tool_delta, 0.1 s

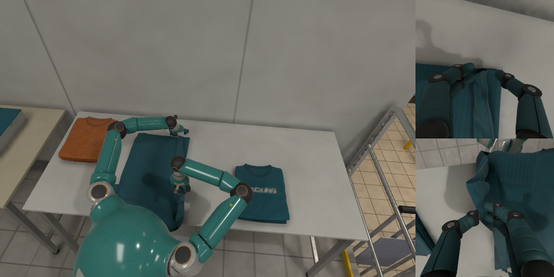R -90 1190 701, 1 100 -1, -99 1 12, 0, tips 0 -8 146, 12 4 147, -12 4 147. L -125 1271 1177, 18 87 46, 98 -17 -7, 36, tips 0 27 145, 12 -26 147, -12 -26 147. Base. Camera 1332, 3 74 67, 100 -4 0

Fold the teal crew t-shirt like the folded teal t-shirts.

R497487499500500494500t500531480i500475486m500476486 L500500500500500500499t500500500i500500500m500500500 B500500500
